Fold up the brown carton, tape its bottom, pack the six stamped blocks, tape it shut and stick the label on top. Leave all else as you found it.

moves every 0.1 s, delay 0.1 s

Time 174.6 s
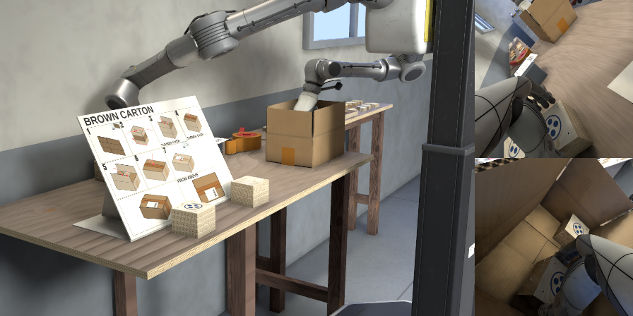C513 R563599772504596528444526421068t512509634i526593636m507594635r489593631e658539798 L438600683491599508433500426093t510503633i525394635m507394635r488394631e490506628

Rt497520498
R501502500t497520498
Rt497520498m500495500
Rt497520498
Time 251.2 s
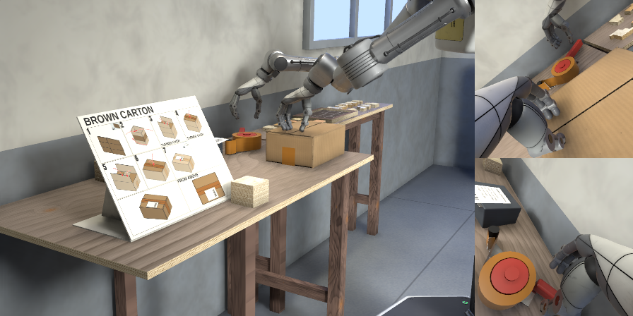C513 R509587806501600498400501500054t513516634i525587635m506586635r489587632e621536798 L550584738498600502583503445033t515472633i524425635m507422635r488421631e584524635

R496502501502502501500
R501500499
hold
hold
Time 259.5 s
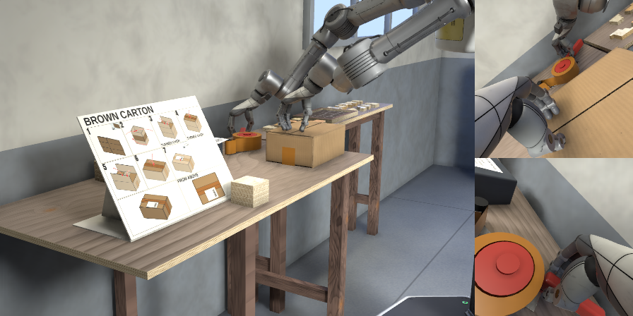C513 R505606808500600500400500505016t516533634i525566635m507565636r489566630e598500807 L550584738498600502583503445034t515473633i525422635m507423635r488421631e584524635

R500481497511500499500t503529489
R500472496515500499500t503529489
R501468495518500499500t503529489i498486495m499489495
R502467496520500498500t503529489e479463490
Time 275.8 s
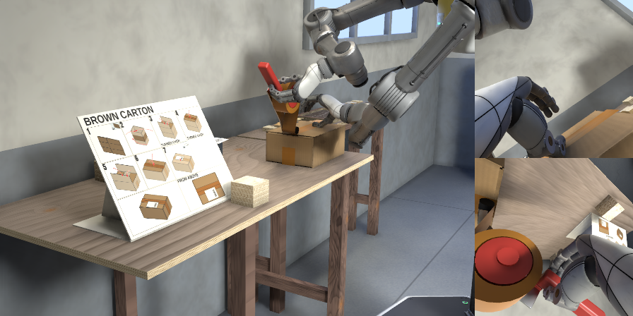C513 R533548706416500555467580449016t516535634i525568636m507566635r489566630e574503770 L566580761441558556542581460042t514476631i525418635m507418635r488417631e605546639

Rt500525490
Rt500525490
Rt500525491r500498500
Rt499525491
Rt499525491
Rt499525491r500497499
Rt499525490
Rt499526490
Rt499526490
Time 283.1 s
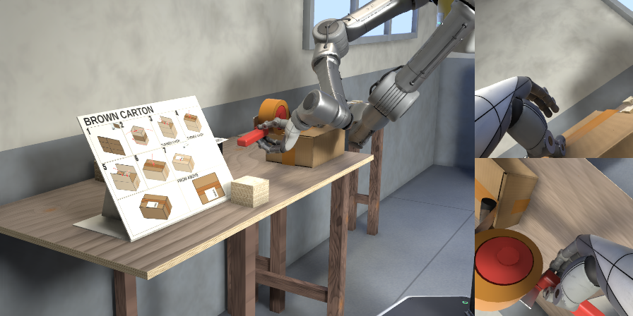C513 R521580684417500555515596523016t516534634i525567635m507565635r490564630e576513718 L566580760441558556542581460042t514476631i525418635m507418635r488417631e606546639

R500507497506500496500t497525491
R501502500502499498500t497525491r500498499
Rt497525491m499484492
Rt497525491
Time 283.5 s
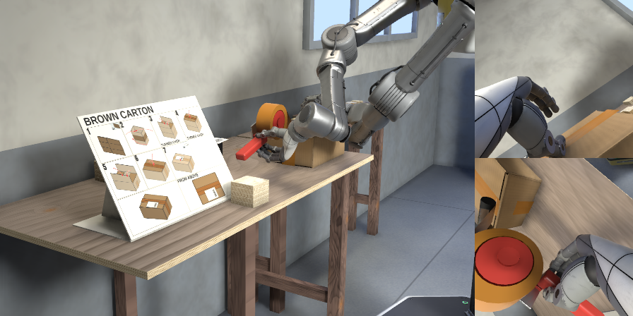C513 R520585682417500555521593532016t516534634i525567635m507565635r490565630e581516711 L566580760441558556542582460042t514476631i525418635m507418635r488417631e606546639

Rt497525491r500499500
Rt497525491
Rt497525491
Rt497525491
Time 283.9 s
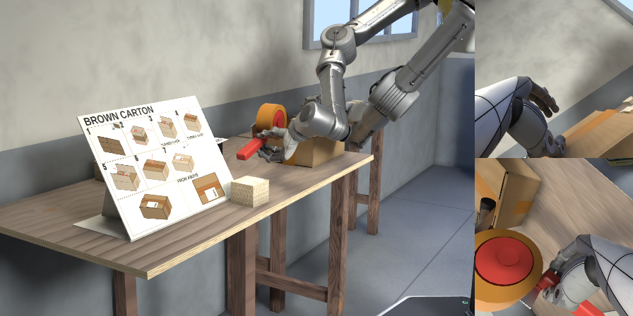C513 R520585682416500555521593531016t516534634i525567635m507565635r490565630e580516711 L566580760441558556542581460042t514476631i525418635m507418635r488417631e606546639

Rt497525491r500498499
Rt497525491
Rt497525491
Rt497525491r500499500
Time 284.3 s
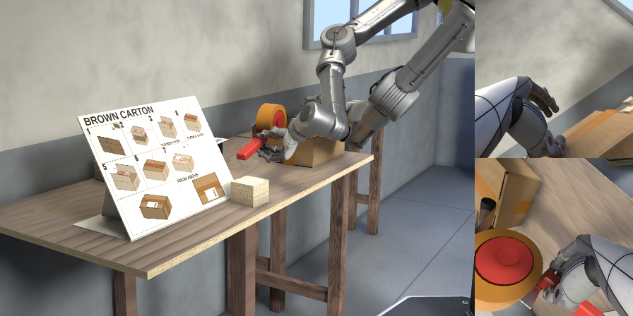C513 R520585682416500555521593531016t516534634i525567635m507565635r490564630e580516711 L566580760441558556542581460042t514476631i525418635m507418635r488417631e606546639

Rt497525491
Rt497525491
Rt497525491r500498499
Rt497525491
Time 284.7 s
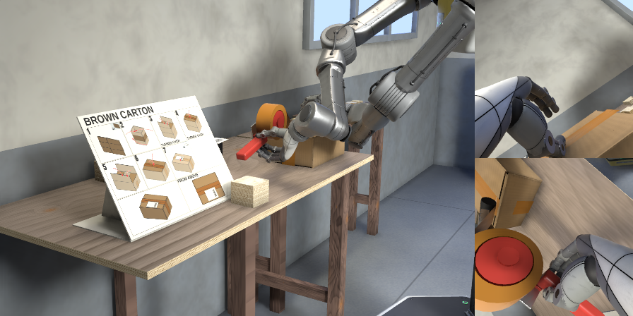C513 R520585682416500555521593531016t516534634i525567635m507565635r490565630e580516711 L566580760441558556542581460042t514476631i525418635m507418635r488417631e606546639

Rt497525491
Rt497525491r500499500
Rt497525491
Rt497525491
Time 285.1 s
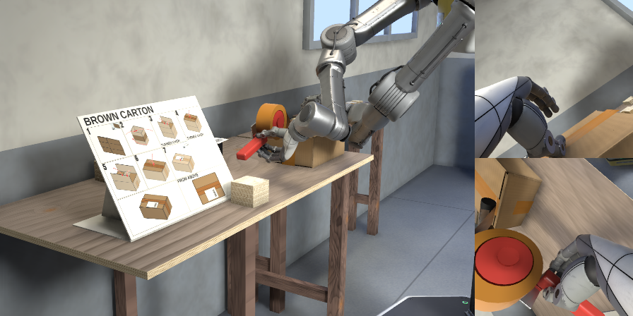C513 R520585682416500555521593531016t516534634i525567635m507565635r490565630e580516711 L566580760441558556542581460042t514476631i525418635m507418635r488417631e606546639

Rt497525491r500498499
Rt497525491
Rt497525491
Rt497525491r500499500
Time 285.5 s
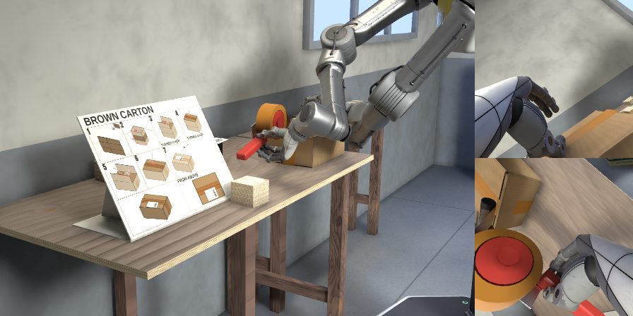C513 R520585682416500555521593531016t516534634i525567635m507565635r490564630e580516711 L566580760441558556542581460042t514476631i525418635m507418635r488417631e606546639

Rt497525491
Rt497525491
Rt497525491r500498499
Rt497525491
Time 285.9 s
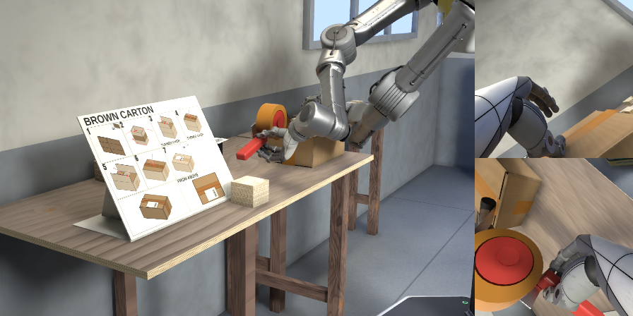C513 R520585682416500555521593531016t516534634i525567635m507565635r490565630e580516711 L566580760441558556542581460042t514476631i525418635m507418635r488417631e606546639

Rt497525491
Rt497525491r500499500
Rt497525491
Rt497525491
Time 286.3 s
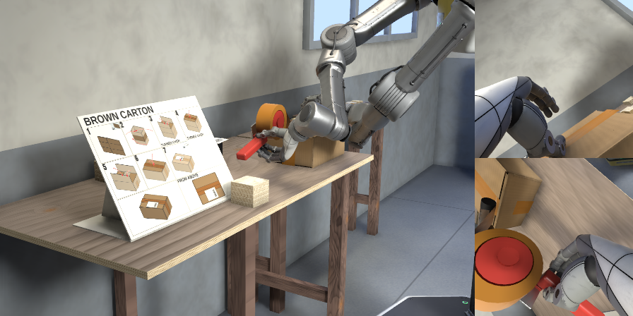C513 R520585682416500555521593531016t516534634i525567635m507565635r490565630e580516711 L566580760441558556542581460042t514476631i525418635m507418635r488417631e606546639

Rt497525491
Rt496525491r500498499
Rt496525491
Rt496525491
Rt496525491
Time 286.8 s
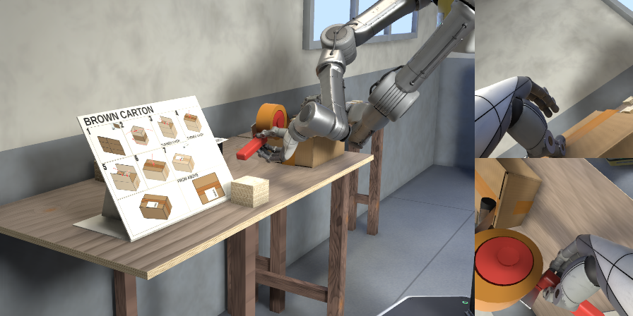C513 R520585682416500555521593531016t516534634i525567635m507565635r490564630e580516711 L566580760441558556542581460042t514476631i525418635m507418635r488417631e606546639

Rt496525491r500499500
Rt496525491
Rt496525491
Rt496525491
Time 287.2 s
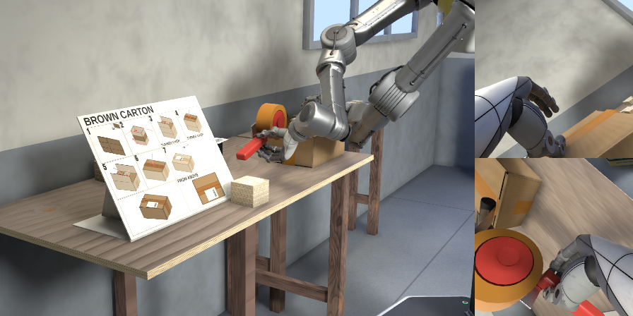C513 R520585682416500555521593531016t516534634i525567635m507565635r490565630e580516711 L566580760441558556542581460042t514476631i525418635m507418635r488417631e606546639

Rt496525491r500498499
Rt496525491
Rt496525491
Rt496525491
Rt496525491r500499500
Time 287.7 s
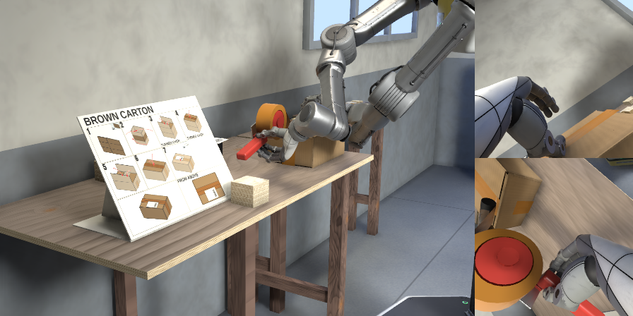C513 R520585682416500555521593531016t516534634i525567635m507565635r490564630e580516711 L566580760441558556542581460042t514476631i525418635m507418635r488417631e606546639

Rt496525491
Rt496525491
Rt496525491
Rt496525491
Rt496525491r500498499
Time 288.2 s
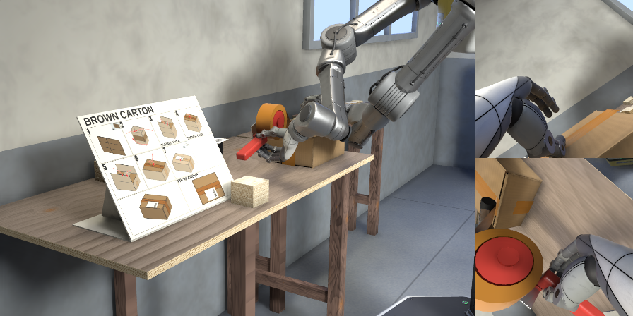C513 R520585682416500555521593531016t516534634i525567635m507565635r490565630e580516711 L566580760441558556542581460042t514476631i525418635m507418635r488417631e606546639

Rt496525491
Rt496525491
Rt496525491
Rt496525491r500499500
Rt496525491
Rt496525491
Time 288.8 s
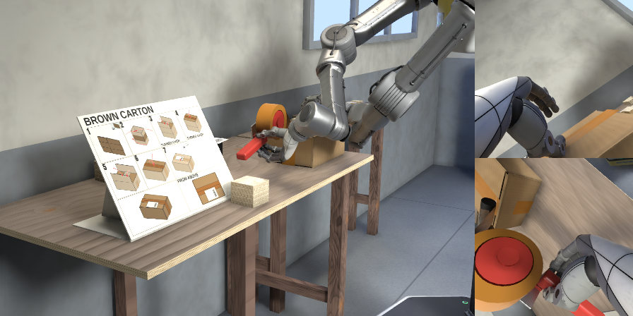C513 R520585682416500555521593531016t516534634i525567635m507565635r490565630e580516711 L566580760441558556542581460042t514476631i525418635m507418635r488417631e606546639

Rt496525491
Rt496525491
Rt496525491
Rt496525491
Rt496525491
Rt496525491
Rt496525491
Rt496525491
Rt496525491
Rt496525491
Rt496525491m499484491r499498499
Rt496525491
Rt496525491i499485495
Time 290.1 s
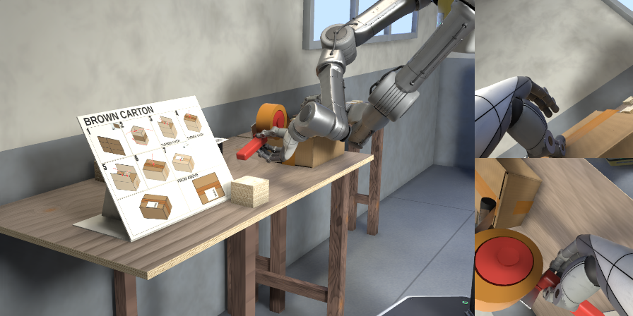C513 R520585682416500555521593531016t516534634i525567635m507565635r489564630e580516711 L566580760441558556542581460042t514476631i525418635m507418635r488417631e606546639

Rt496525491
Rt496525491m499485492
Rt496525491i498486495
Rt496525491
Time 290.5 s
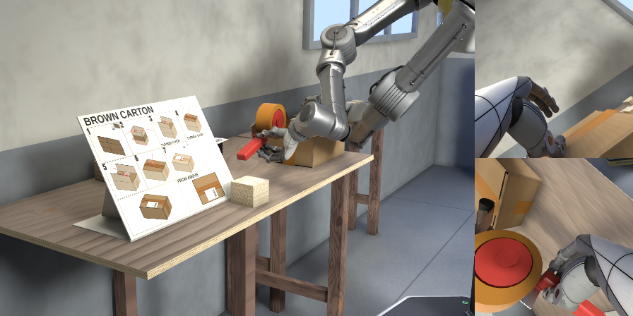C513 R520585682416500555521593531016t516533634i526567635m507565634r489564630e580516711 L566580760441558556542581460042t514476631i525418635m507418635r488417631e606546639

Rt496525491
Rt496525491
Rt496525491r501499500
Rt496525491
Rt496525491
Rt496525491r500499500
Rt496525491
Rt496525491
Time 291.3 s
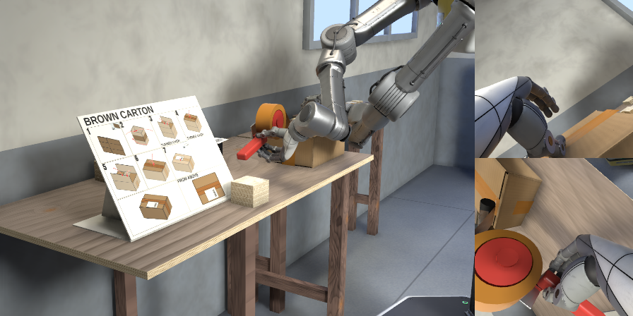C513 R520585682416500555521593531016t516533634i525567635m506565634r489564630e580516711 L566580760441558556542581460042t514476631i525418635m507418635r488417631e606546639

Rt496525491
Rt496525491
Rt496525491
Rt496525491
Rt496525491i498485495
Rt496525491m499485493
Rt496525491r500498499
Rt496525491
Rt496525491r500499500
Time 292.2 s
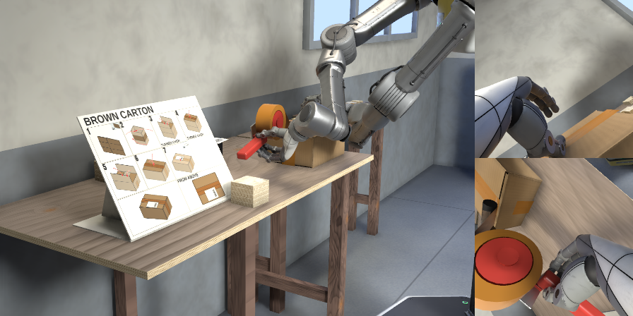C513 R520585682416500555521593531016t516533634i525567635m505565634r489564630e580516711 L566580760441558556542581460042t514476631i525418635m507418635r488417631e606546639

Rt496525491i499484494m500486493
Rt496525491
Rt496525491r500498499
Rt496525491i498485495m501486493
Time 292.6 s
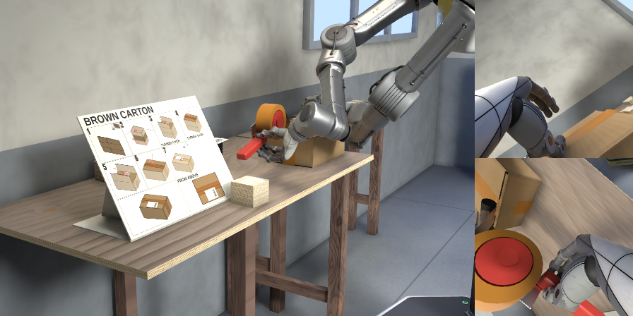C513 R520585682416500555521593531016t516533634i525567635m505565634r489564631e580516711 L566580760441558556542581460042t514476631i525418635m507418635r488417631e606546639

Rt496525491
Rt496525491r500499500
Rt496525491
Rt496525491
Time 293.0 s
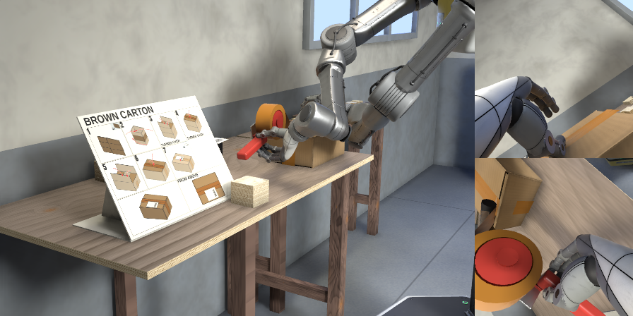C513 R520585682416500555521593531016t516533634i525567635m506565634r489564630e580516711 L566580760441558556542581460042t514476631i525418635m507418635r488417631e606546639

Rt496525491
Rt496525491r500498499
Rt496525491
Rt496525491
Rt496525491i498484494r500499500
Rt495525491
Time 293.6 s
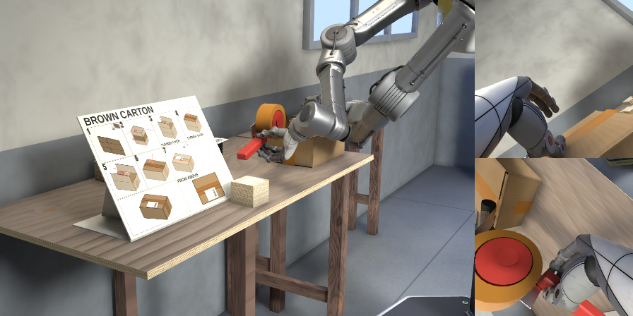C513 R520585682416500555521593531016t516533634i525567635m506565634r489564630e580516711 L566580760441558556542581460042t514476631i525418635m507418635r488417631e606546639

Rt495525491
Rt495525491r500498499
Rt495525491
Rt495525491
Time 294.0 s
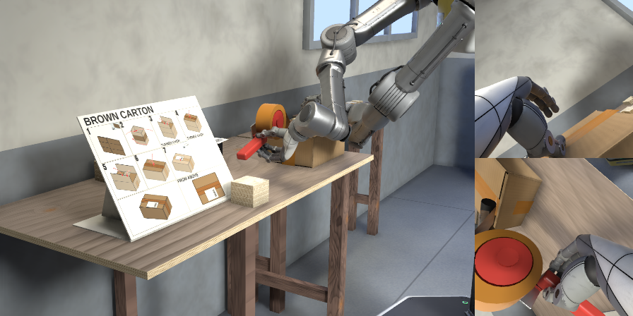C513 R520585682416500555521593531016t516533634i525567635m506565634r489564630e580516711 L566580760441558556542581460042t514476631i525418635m507418635r488417631e606546639

Rt495525491
Rt495525491r500499500
Rt495525491
Rt495525491
Rt495525491r500498499
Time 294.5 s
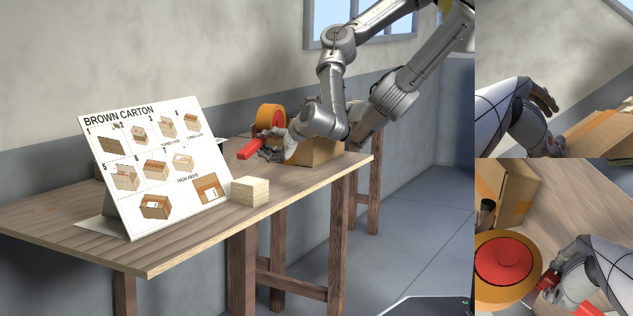C513 R520585682416500555521593531016t516533634i525567635m506565634r489564630e580516711 L566580760441558556542581460042t514476631i525418635m507418635r488417631e606546639

Rt495525491
Rt495525491
Rt495525491r500499500
Rt495525491
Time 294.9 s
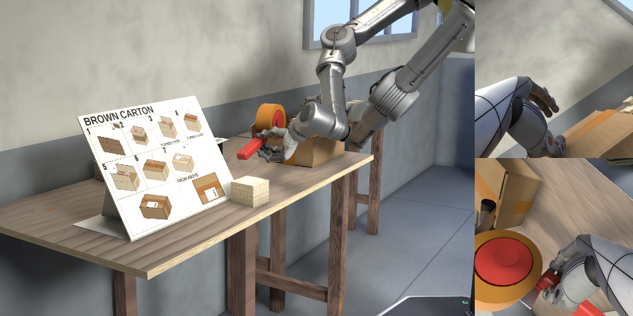C513 R520585682416500555521593531016t516533634i525567635m506565634r489564630e580516711 L566580760441558556542581460042t514476631i525418635m507418635r488417631e606546639

Rt495525491
Rt495525491r500498499
Rt495525491
Rt495525491
Rt495525491
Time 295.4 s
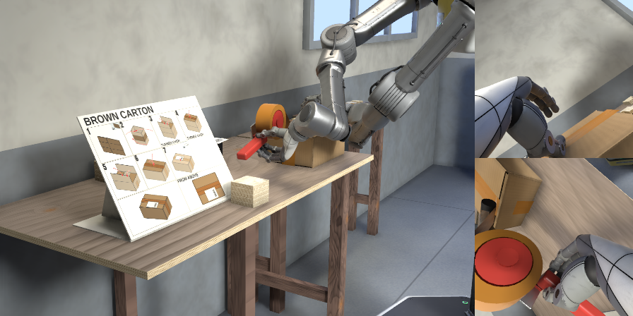C513 R520585682416500555521593531016t516533634i525567635m506565634r489564630e580516711 L566580760441558556542581460042t514476631i525418635m507418635r488417631e606546639

Rt495525491r500499500
Rt495525491
Rt495525491
Rt495525491r500498499
Rt495525491
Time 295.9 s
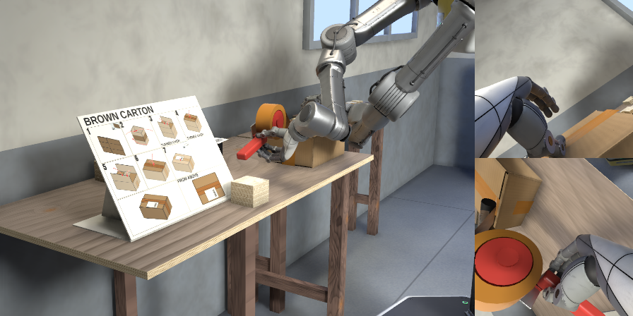C513 R520585682416500555521593531016t516533634i525567635m506565634r489564630e580516711 L566580760441558556542581460042t514476631i525418635m507418635r488417631e606546639

Rt495525490
Rt495525490
Rt495526490r500499500
Rt495526491
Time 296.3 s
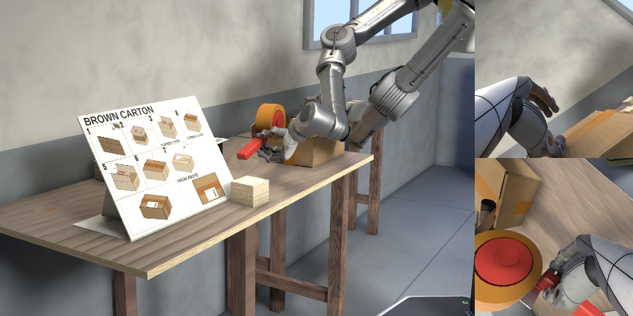C513 R520585682416500555521593531016t516533634i525567635m506565634r489564630e580516711 L566580760441558556542581460042t514476631i525418635m507418635r488417631e606546639

Rt495526491
Rt495526491
Rt495526491r500498499
Rt495526491
Rt495526491
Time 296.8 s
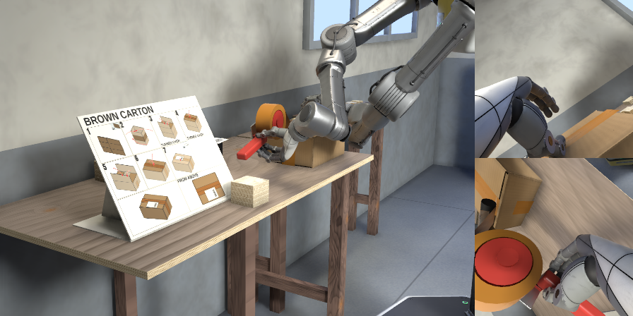C513 R520585682416500555521593531016t516533634i525567635m506565634r489564630e580516711 L566580760441558556542581460042t514476631i525418635m507418635r488417631e606546639

Rt495526491r500499500
Rt495526491m500487494
Rt495526491
Rt495526491
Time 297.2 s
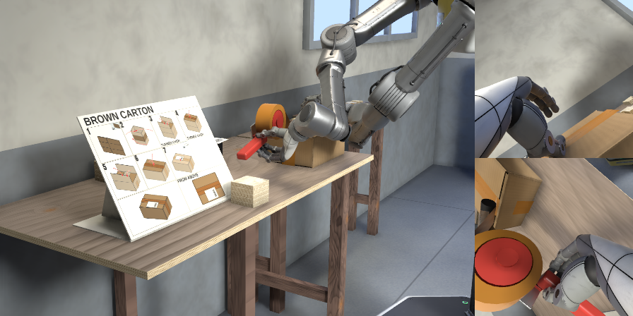C513 R520585682416500555521593531016t516533634i525567635m506565634r489564630e580516711 L566580760441558556542581460042t514476631i525418635m507418635r488417631e606546639

Rt495526490r500498499
Rt495526490
Rt495526490
Rt495526491
Rt495526491
Rt495526491
Rt495526491
Rt495526491
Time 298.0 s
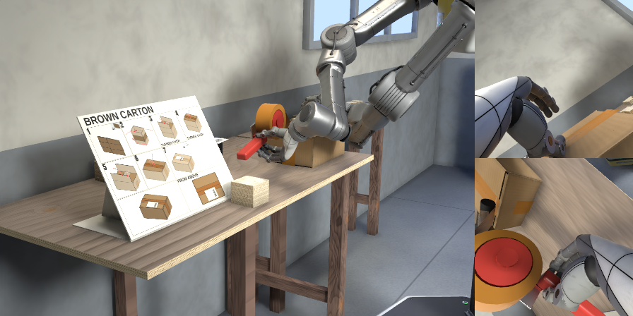C513 R520585682416500555521593531016t516533634i525567635m507565634r489564630e580516711 L566580760441558556542581460042t514476631i525418635m507418635r488417631e606546639

Rt495526491
Rt495526490
Rt495526490
Rt495526491
Rt495526491
Rt495526491
Rt495526491
Rt495526491
Rt495526490
Rt495526490
Rt495526491
Rt495526491
Rt495526491
Rt495526491
Rt495526490
Rt495526490
Rt495526491
R500499501500500500500t495526491
R500499501497500502500t495526491
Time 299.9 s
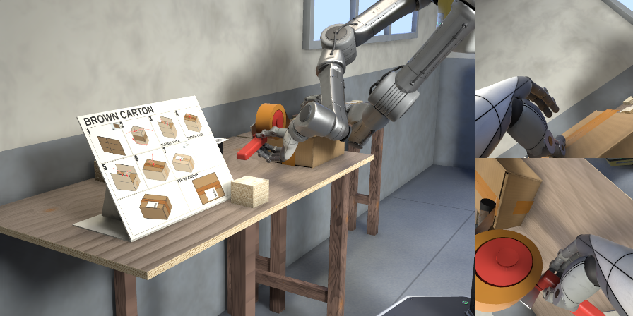C513 R520585682416500555521593531016t516533634i525567635m507565634r489564630e580516711 L566580760441558556542581460042t514476631i525418635m507418635r488417631e606546639

R499499503494500504500t495526491
R498499504492500506500t495526490m499487494
R498499505492500506500t495526490
R500499505493500505500t495526490r500499500
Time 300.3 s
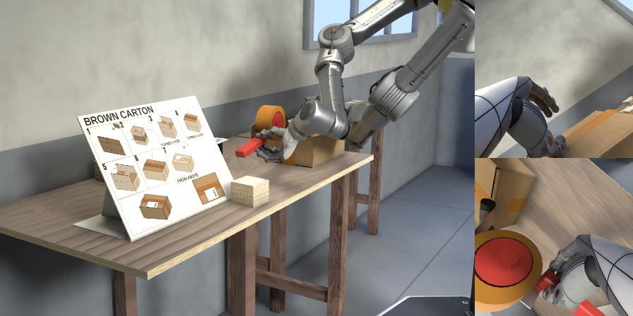C513 R519585683417500555515596523016t516533634i525567635m507565634r489564630e579516715 L566580760441558556542581460042t514476631i525418635m507418635r488417631e606546639

R502499505495500503500t495526491
R503501506t495526491
R502504505t495526491r500498499
R502508503501500500500t495526490
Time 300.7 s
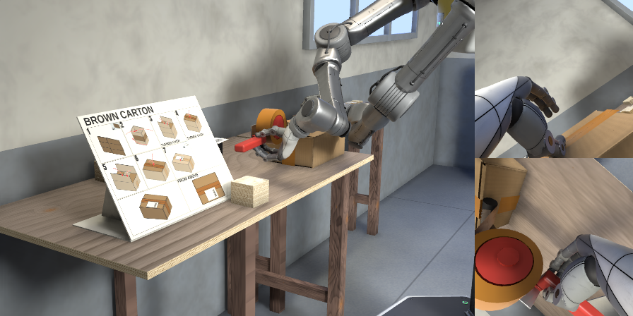C513 R519585685416501555510598514016t516533634i525567635m506564634r489564630e577516721 L566580760441558556542581460042t514476631i525418635m507418635r488417631e606546639

R502510502t495526490
R502510502t495526490
R502510502t495526490
R502510502500500500500t495526491
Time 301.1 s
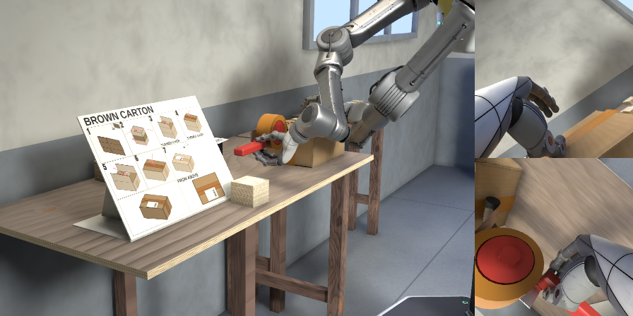C513 R519589685416500555510599514016t516533634i525567635m506564634r489563630e579518719 L566580760441558556542581461042t514476631i525418635m507418635r488417631e606546639

R502509502t495526491
R502507503t495526491r499500500
Rt495526491
R501501502t495526491
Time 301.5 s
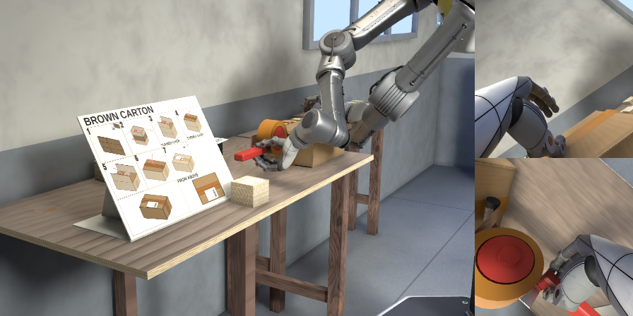C513 R520593685416500555509599513016t516533634i525567635m506564634r489563630e581521718 L566580760441558556542581460042t514476631i525418635m507418635r488417631e606546639

Rt495526491r500499500
Rt495526491m499488495
Rt495526491
Rt495526491r500499500
Rt495526490
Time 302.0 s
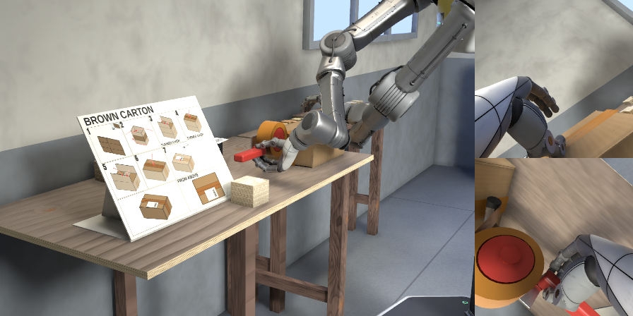C513 R519594685416500555509599513016t516533634i525567635m505564635r489563630e581521718 L566580760441558556542581460042t514476631i525418635m507418635r488417631e606546639

Rt495526491
Rt495526491r500498500
Rt495526491
Rt495526491
Rt495526491r500498499
Rt495526491r500497499
Rt495526491
Rt495527491r500498499
Rt495527490
Rt495527490
Rt495527490
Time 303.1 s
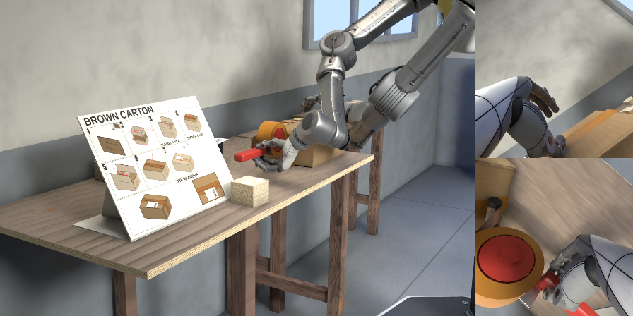C513 R520594685416500555509599513016t516533634i524567635m505564635r488562630e581521718 L566580760441558556542581460042t514476631i525418635m507418635r488417631e606546639

Rt495527490
Rt494527490
Rt494527490
Rt494527490m501489495
Rt494527490
Rt494526490
Rt494526490
Rt494526490
Rt494526491
Rt494526491
Rt494526491
Rt494527490
Rt494527490
Rt494527490
Rt494527490
Rt494527490
Rt494526490
Rt494526490
Rt494526491
Rt494526491
Rt494526491
Rt494527490
Rt494527490
Rt494527490
Rt494527490
Rt494527490
Rt494527490
Rt494527490
Rt494527490
Rt494527490
Rt494527490
Rt494527490
Rt494527490
Rt494527490
Rt494527490r500497499
Rt494527490
Rt494527490
Rt494526491
Rt494526490
Rt494527490
Rt494527490
Rt494526490
Rt494526490
Rt494526491
Rt494526491
Rt494526491
Rt494527490
Rt494527490
Rt494527490
Rt494527490
Rt494527490
Rt494527490
Rt494527490
Rt494527490
Rt494527490
Rt494527490
Rt494527490
R502496502500500500500t494527490
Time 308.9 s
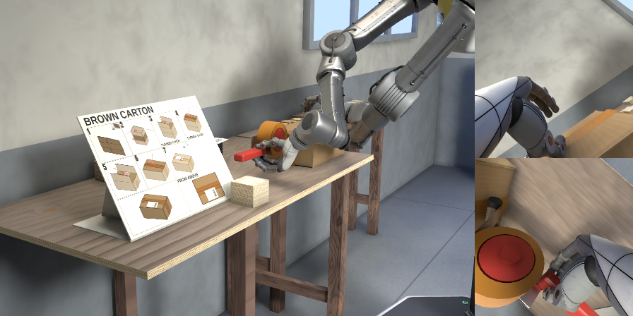C513 R520594685416500555509599513016t516533634i524567635m506564635r488561630e581521718 L566580760441558556542581460042t514476631i525418635m507418635r488417631e606546639

R502489503497500502500t494527490
R502482505494500504500t494527490
R503474507490500507500t494526491
R505469510488500509500t494526491
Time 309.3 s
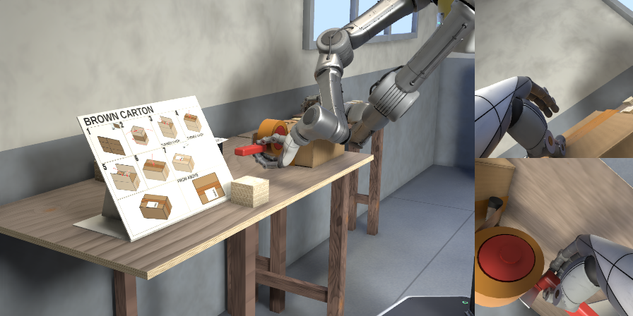C513 R520590686416501555506600507016t516533634i524567635m506564635r488561630e578519723 L566580760441558556542582460042t514476631i525418635m507418635r488417631e606546639

R507468513487500510500t494526490
R509469514486501510500t494526490
R510471515486501510500t494526490r500497499
R511471516487501510500t494526491i499483494
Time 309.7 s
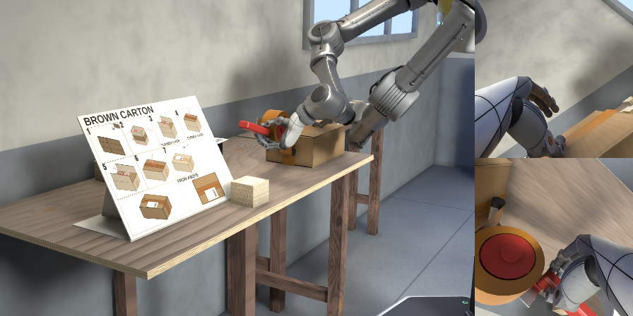C513 R523578690416501555492599486016t516533634i524567635m506564635r488561630e574513740 L566580760441558556542581460042t514476631i525418635m507418635r488417631e606546639

R512472517488500510500t494526491
R512473518488500510500t494526491
R514475520488501510500t494526490
R515479520488501509500t494526490m499490495
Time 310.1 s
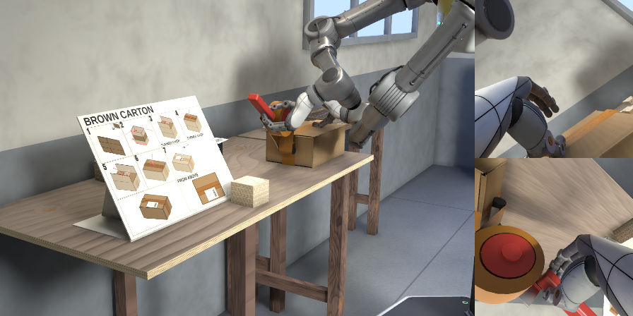C513 R527566697416501554478591464017t516533634i525568635m507564635r488561630e574510756 L566580760441558556542581460042t514476631i525418635m507418635r488417631e606546639

R514484519489500509500t494526490
R511490516491500507500t494526491
R508499511495501505500t494526491
R505504506498501503500t494526491i498482493
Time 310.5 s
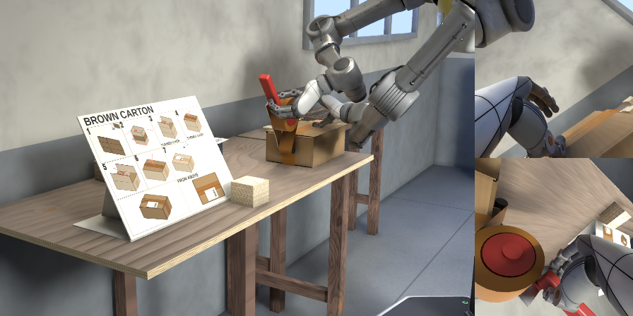C513 R533559705416501554467578447017t516533634i525568636m506564635r488560630e577510769 L566580760441558556542581460042t514476631i525418635m507418635r488417631e606546639

R502506502t494526491
R501506501t494526491
Rt494526490
Rt494526490
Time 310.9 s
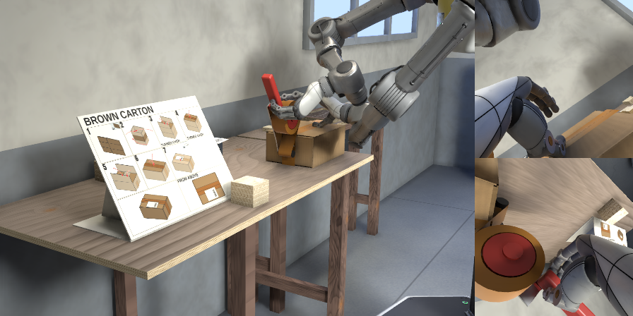C513 R533561706416500555464575445017t516533634i525568635m505564634r488560630e579512771 L566580760441558556542581460042t514476631i525418635m507418635r488417631e606546639

Rt494526491
Rt494526491i498481493
Rt494526491
Rt494526491
Rt494526491m501490496
Rt494526491
Rt494526491
Rt494526491
Rt494526491
Rt494526491
Rt494526491
Rt494526491
Rt494526491r501498499
Rt494526491
Rt494526491
Rt494526491
Rt494526491
Rt495526491
Rt495526491
Rt495526491
Rt495526491
Rt495526491
Rt495526491
Rt495526491
Rt495526491
Rt495526491
Rt495526491
Rt495526491
Rt495526491
Rt495526491
Rt495526491
Rt495526491
Rt495526491
Rt495526491
Rt495526491
Rt495526491
Rt495526491
Rt495526491
Rt495526491
Rt495526491
Rt495526491
Rt495526491
Rt495526491
Rt495526491
Rt495526491
Rt495526491
Rt495526491
Rt495526491
Rt495526491
Rt495526491
Rt495526491
Rt496526491
Rt496526491
Rt496526491
Rt496526491
Rt496526491
Rt496526491i498480493
Rt496526491
Rt496526491
Rt496526491i497480492
Rt496526491
Rt496526491
Rt496526491
Rt496526491
Rt496526491
